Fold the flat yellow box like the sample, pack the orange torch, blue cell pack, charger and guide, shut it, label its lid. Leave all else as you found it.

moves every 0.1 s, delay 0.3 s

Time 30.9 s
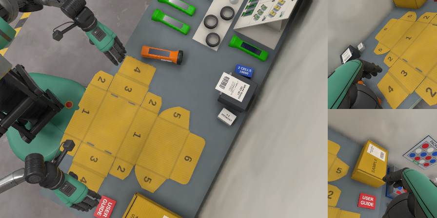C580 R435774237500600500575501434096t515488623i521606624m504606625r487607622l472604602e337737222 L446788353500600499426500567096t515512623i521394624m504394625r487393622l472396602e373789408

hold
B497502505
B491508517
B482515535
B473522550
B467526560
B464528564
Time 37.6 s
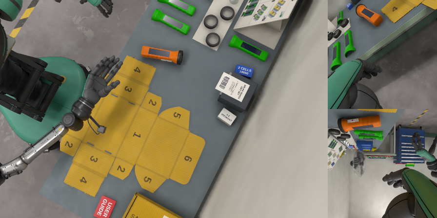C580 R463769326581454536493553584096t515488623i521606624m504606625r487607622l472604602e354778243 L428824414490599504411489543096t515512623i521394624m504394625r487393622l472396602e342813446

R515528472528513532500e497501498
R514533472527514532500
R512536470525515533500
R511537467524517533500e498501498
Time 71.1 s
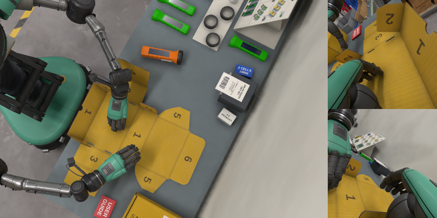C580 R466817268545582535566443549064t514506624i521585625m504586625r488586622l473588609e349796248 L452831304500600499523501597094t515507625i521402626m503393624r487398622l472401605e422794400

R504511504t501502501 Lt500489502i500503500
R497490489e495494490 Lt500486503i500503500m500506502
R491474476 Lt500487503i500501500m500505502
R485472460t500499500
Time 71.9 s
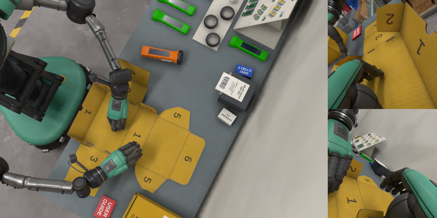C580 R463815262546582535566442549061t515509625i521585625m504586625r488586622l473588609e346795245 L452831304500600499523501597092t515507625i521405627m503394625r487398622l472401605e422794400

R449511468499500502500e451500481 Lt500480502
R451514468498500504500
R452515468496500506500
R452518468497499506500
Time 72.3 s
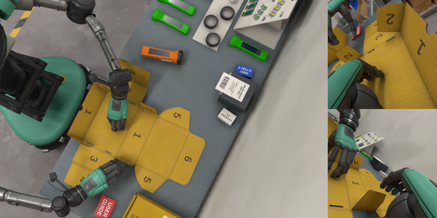C580 R441818247545583534566444549062t515509625i521585625m504586625r488586622l473588609e328796237 L452831304500600499523501597086t515502626i521408628m504395625r487398622l472401605e422794400

R454520470498499504500
R470515479 Lt501485502i500501500
R488508491 Lt501487502m500506501
hold
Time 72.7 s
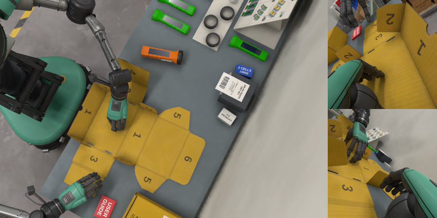C580 R424824236541586531569449551062t515509625i521585625m504586625r488586622l473588609e312794234 L452831304500600500523500597084t515500626i521409628m504395625r487398622l472401605e422794399

Lt501487501
Lt501483501i500503500m501507501
R502504500 Lt501482501
R502509501
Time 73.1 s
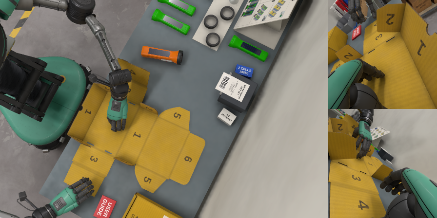C580 R420825234540586531569449551062t515509625i521585625m504586625r488586622l473588609e309794233 L452831304500600500523500597083t515500626i520409628m503395625r487398622l472401605e422794399

R504512505 Lt501484501i500502500
R507508511 Lt501486501i500501500m500506501
R508502514e501499499 Lt501488501m500505501
R507495512t501501500 Lt501489501i500499499
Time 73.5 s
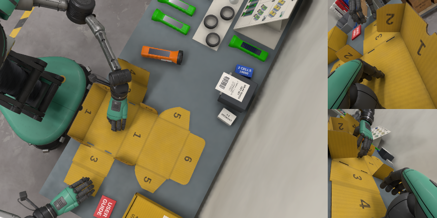C580 R420827234540586531569449551062t515508625i521585625m504586625r488586622l473588609e309795234 L452831304501600500523500597082t514499626i520409628m504396625r487398622l472401605e422794399

R507487509t504505500 Lt501490501m501504501
R507477509t506508500 Lt501491501i501498499
R508470513t507512501 Lt501492501i501497499m500503501
R511469521t508514500 Lt501493501
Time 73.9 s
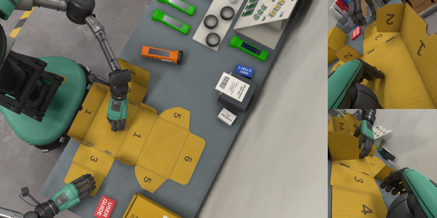C580 R422825238539587530570451552071t510499624i521585625m504586625r488586622l473588609e309793233 L452831304500600500524500597082t514501626i520409628m504397625r487398622l472401605e422794399

R514472527t509516500 Lt501494501i500496499m500502501
R517479533t510518500 Lt501495501
R514486526503500499500t511518500
R505492505504500497500t510516500
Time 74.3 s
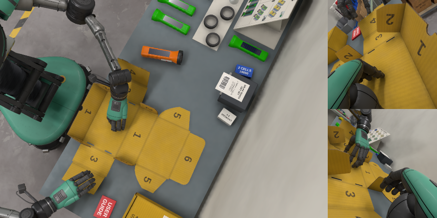C580 R424812243539587529570451552070t510500624i521585625m504586625r488586622l473588609e310790231 L452831304501600499523500597083t514501626i520409628m503397625r487398622l472401605e422794399

R494503482505500496500e490501500 Lt501494501i501497499
R487522468505499495500t498495501 Lt501492501i501498499m500504500
R485541466504498496500t495490501 Lt501491501i500499499
R486551467504497496500t494490501 Lt501491501
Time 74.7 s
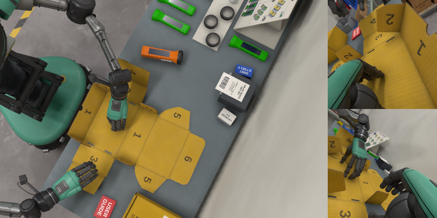C580 R425808244542585533568447551051t521519624i521585625m504586625r488586622l473588609e310789231 L452831304500600500524500597083t515500626i520408628m504396625r487398622l472401605e422794399

R491543476503498497500 L501518504501500501500t501492501
R499527496t498497500 Lt501493501i500498499
R506510512 Lt501494501i501497499m501502501
R508500518 Lt501495501
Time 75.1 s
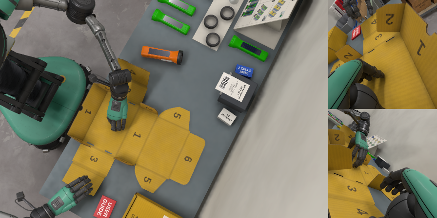C580 R419824234546581538563441550061t515509625i521585625m504586625r488586622l473588609e309796235 L452831304501600500524500597082t514500626i520409628m504397625r487398622l472401605e422794399

R507494516 Lt501496501i501496499
R507486515500499500500e499494497
R508478515500497500500e503492496 Lt501494501i500498499m500502501
R508472516501495499500t500501500e507492496 Lt501491501i500499500m500503501
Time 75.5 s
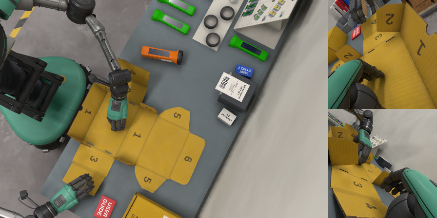C580 R421825239546580538563441550063t515508625i521585625m504586625r488586622l473588609e309798235 L452831304501600500523500597082t514500626i521408628m504397625r487398622l472401605e422794399

R509470518501493499500e511494497 Lt501489501i500500499
R510468521502492499500e514495498 Lt501488501m500504501
R512468525502491499500e518497499 L501518503t501489501
R514469528502491499500t501502499e521498500 Lt501493500i500501500m500502500
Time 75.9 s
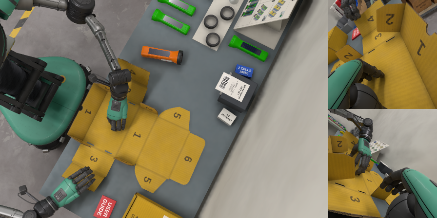C580 R423815246544580541559440553063t514507625i521585625m504586625r488586622l473588609e311795234 L452831304501600500523500597082t514499626i520407628m504397625r487398622l472401605e422794400

R516473532502491499500e523498502 Lt501497500i500499500
R518476536501491499500 Lt501500500i500497500m500501500
R518482538501491499500 Lt501502500i501496499
R518488539501491500500 Lt501503500
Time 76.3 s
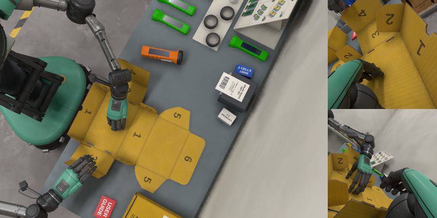C580 R428802257540578548551437559063t514507624i521585625m504586625r488586622l473588609e319793234 L452831304501600500524500597083t514499626i520406627m504398625r487398622l472401605e422794400

R519494538501493500500t502502501 Lt501504499i501495499
R519498537500496500500 Lt501505499m500499500
R515495526 Li500495499
R505482506e505491497
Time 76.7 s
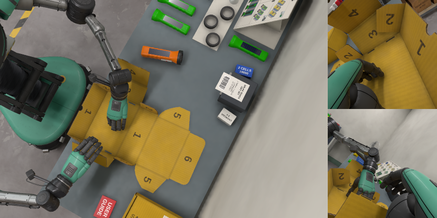C580 R434796273535577553543437564063t515508624i521585625m504586625r488586622l473588609e330794237 L452831304500600500524500597083t514500626i521405626m504399625r487398622l472401605e422794399

R496471486 Lt501504499
R491468474t500501500
R494479475498500501500t499505500i500495500m500495500r500495500l500494500 Lt501505499i500499500
R505498482493500502500t499510500i500489500m500489500r500489500l500489500 Lm500499501
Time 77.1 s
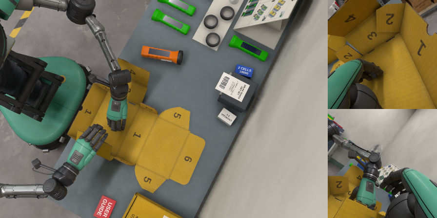C580 R436789277534578553542437565062t516509625i521585625m504586625r488586622l473588609e333791237 L452831304501600500524500597086t514501626i521400626m504399624r487398622l472401605e422794399

R515515490488501503500t499511500i500488500m500488500r500488500l500488500
R519522493485501503500t500511500i500488500m500488500r500488500l500488500
R519521493485501503500t500510500m500489500l500495500
R519522492485501503500t500503500i500495500m500495500r500495500l500495500
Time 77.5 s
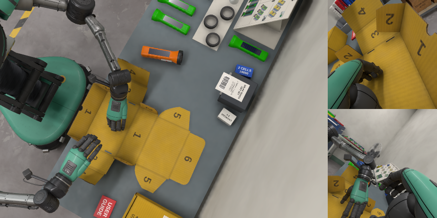C580 R437787269533584544544445571041t515519625i521574625m504575625r488575622l473576609e335787235 L452831304501600499524500597090t514504625i521399625m504399624r487398622l472401605e422794400

R519522493485501503500t500504500i500496500m500496500r500496500l500497500
R519522492485501503500t500503499
R518522493485501503500t501511498i500494499m500496499
R518522492485501503500t500502500i500499500m500499500
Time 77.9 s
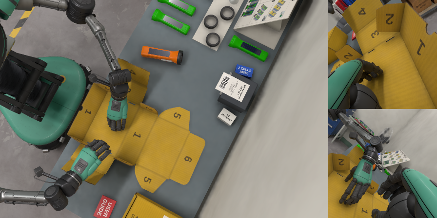C580 R443795266530591528547461579028t515525625i521567625m504567626r488568622l472570609e341784237 L452831304501600499524501597091t514505625i521399625m504399624r487398622l472401605e422794400

R518523493485501503500
R519523493486501502500t499496501
R519522493485501502500m500501500e515491507
R519522493485501503500
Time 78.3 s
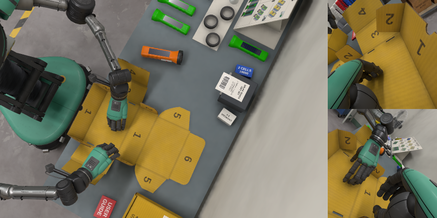C580 R449804262526596508549480585020t516530624i521564625m504565625r488566622l472569609e348781239 L452831304501600499524501597092t514505625i521399625m504399624r487398622l472401605e422794400

R515518494488501502500
R509512496493501501500
R504504498
R502501499500500500500
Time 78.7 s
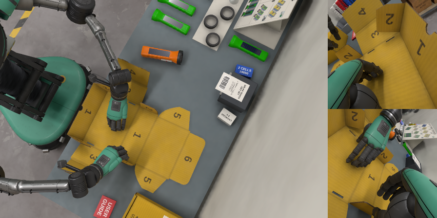C580 R456812259522597488550499586023t515528625i521565625m504566625r488566622l472569609e354778243 L452831304501600499524501597092t514505625i521399625m504399624r487398622l472401605e422794400

hold
hold
hold
hold
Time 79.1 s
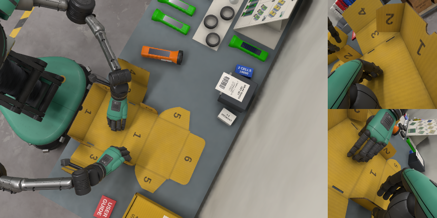C580 R456813258522597487550500586023t515528625i521565625m504566625r488566622l472569609e354778243 L452831304501600499524501597092t514506625i521399625m504399624r487398622l472401605e422794400

hold
R502501501
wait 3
R501517500t500505500i500495500m500495500r500495500l500495500 L501518504
R501530500t501510498i500495499m500497499 L501519504
